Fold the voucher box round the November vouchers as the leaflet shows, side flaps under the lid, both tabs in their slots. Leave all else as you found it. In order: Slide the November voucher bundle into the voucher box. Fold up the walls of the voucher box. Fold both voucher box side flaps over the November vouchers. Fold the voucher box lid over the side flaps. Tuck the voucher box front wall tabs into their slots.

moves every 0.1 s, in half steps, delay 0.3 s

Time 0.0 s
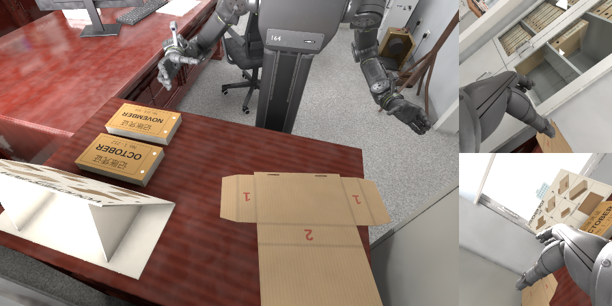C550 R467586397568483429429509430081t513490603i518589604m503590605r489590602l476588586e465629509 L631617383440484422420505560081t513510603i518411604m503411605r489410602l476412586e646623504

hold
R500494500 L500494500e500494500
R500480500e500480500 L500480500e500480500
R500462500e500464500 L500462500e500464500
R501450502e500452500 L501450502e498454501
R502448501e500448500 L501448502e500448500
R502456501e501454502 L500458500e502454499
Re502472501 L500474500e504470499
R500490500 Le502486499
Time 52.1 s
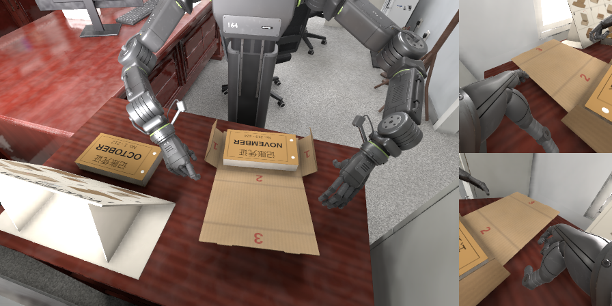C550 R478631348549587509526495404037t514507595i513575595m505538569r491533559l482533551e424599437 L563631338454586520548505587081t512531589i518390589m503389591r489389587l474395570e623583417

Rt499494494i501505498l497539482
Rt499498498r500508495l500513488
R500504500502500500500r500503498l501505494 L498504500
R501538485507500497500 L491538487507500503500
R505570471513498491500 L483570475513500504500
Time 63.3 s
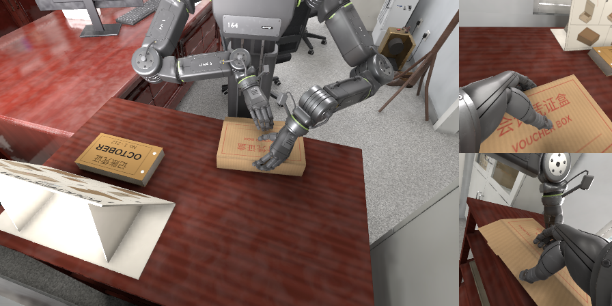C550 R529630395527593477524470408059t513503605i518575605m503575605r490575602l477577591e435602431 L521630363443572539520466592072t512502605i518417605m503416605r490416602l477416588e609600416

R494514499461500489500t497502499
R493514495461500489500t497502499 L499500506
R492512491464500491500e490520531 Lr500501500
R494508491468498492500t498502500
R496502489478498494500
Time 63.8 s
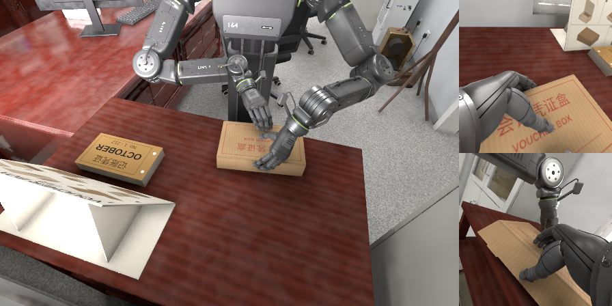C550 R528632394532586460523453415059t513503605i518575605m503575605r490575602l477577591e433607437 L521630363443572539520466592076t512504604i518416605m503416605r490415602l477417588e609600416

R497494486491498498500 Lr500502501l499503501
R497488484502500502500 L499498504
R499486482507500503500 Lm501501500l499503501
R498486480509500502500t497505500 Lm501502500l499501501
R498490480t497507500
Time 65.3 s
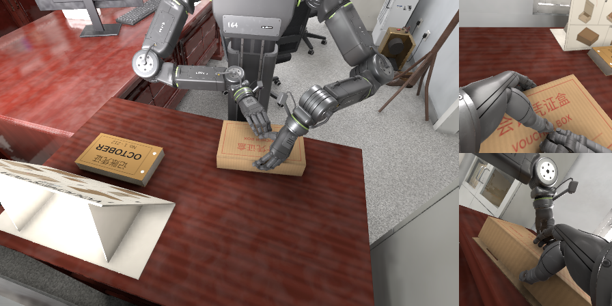C550 R527633387535580451521442421062t513502604i518575605m504577605r490575602l477577591e432608439 L521630363443572539520467592076t513504604i518416605m503416605r489416602l477419589e609600416

R499504506t497499500m500501501r500503500 Ll500508503
R499502504t499498500l500501499
Rt500497500m500498501e499494494 Ll500507502
R500498500t501498500m500499501l499500500 Lm500499500
Rt502504500i500497500m500498500r500499500l500498501 L499500504r500499500
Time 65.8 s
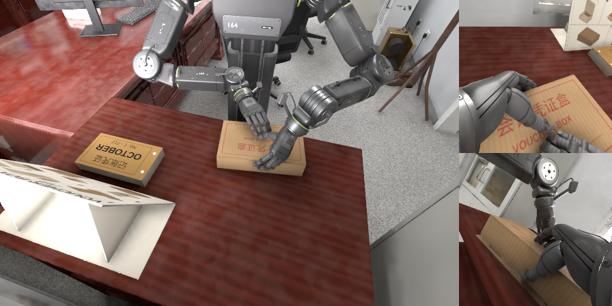C550 R527634388535580450521442421066t510503605i518581605m504583605r490582602l477580590e431609440 L521630363443572539520466592075t513504604i518416605m503417605r489417602l477420589e609600416

R500496500t502507500i500496500 Ll501505502
R498494502
R498494502498500500500t500506500i500497500m500497500r500498500l500498501 Lr500499500
R498496500502500500500t499506500i500497500m500497500l500498501 Ll500505501
R500504498507500503500t498507500m500497500l500498501 Ll500504501
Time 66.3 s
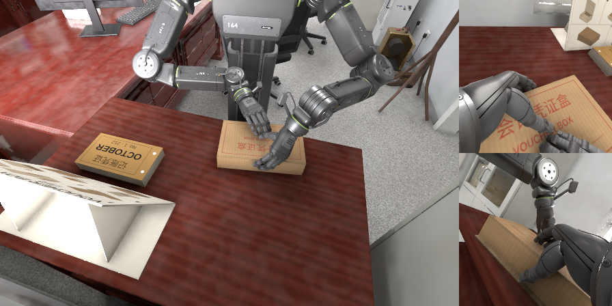C550 R527634389535580451521442421067t512501605i518579605m504583605r490582602l477579590e431608439 L521630363443572539520466592075t512504604i518416605m503417605r489417603l477422590e609600416

R499508496511500502500r500498500l500498501 Ll500503501
R499510496511500502500t498505500i500499500 Ll500502500
R499510496509500502500t498503500i500499500
Rt501501500m499497501 Ll500503501
R501504496
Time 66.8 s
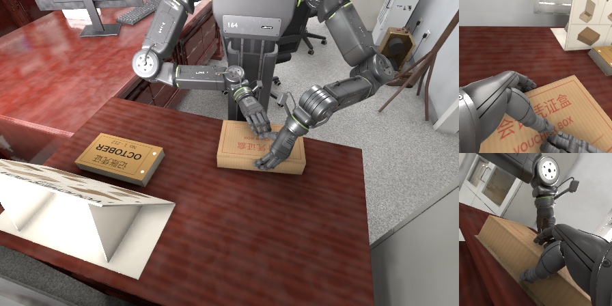C550 R527634389534581453522444420065t512502605i518577605m504582604r490581602l477576591e431608439 L521630363443572539520466592075t512504604i518416605m503417605r489417603l478423591e609600416

R501490496502500500500t501500500i500499500
R500484498
R500484500m499498501
Rt499501500
Rt499498500i500504500r500502500l500506498 Ll500501500
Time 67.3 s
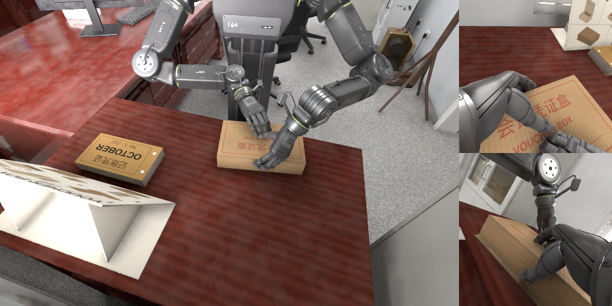C550 R527634389533582454522446419065t513502605i518577605m504582605r490580602l477575592e431607438 L521630363443572539520466592075t512504604i518416605m503417605r489417603l478422590e609600416

Rt499497500
Ll500501500
R496494503t500499500 L500492502498500500500
R486466513e482480493 L507462497490504500500
R470436522502498500500t500501500e464464493 L520430490481506498500
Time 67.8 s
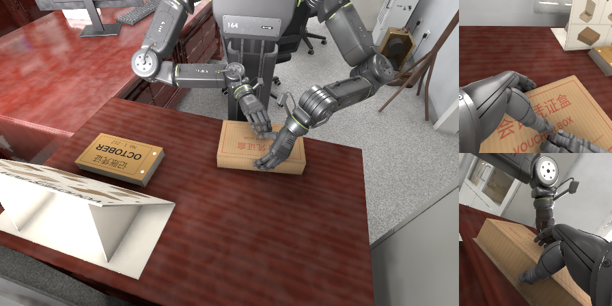C550 R527632388534583455522446418069t513499604i518580605m503580606r490581602l477579590e431607438 L521630363443572539520466592075t512504604i518416605m503417605r489417603l478422590e609600416

R443426523504498499500e438448504 L545418489475508497500l500498500
R420434519506496497500t500498500i500502500m500503500r500503500l500503498e417440524 L570426493473510495500t500502500i500498500m500498500r500498500l499494498
R402450511506498497500t500492499i500507500m500509500r500506500l500507497e404434543 L592446501473510495500t500507499i500494499m500493500r500493499l499490495
R393464502506498497500t500498500i500502501m500502500r500502500l500503499 L603468507473512495500t500502500i500499500m500498500r500498500l499495498
R387476497506498499500t500495499i500504499m500505499r500505500l499506497 L610486509473512497500t500505499i500496499m500495500r500495499l499492496
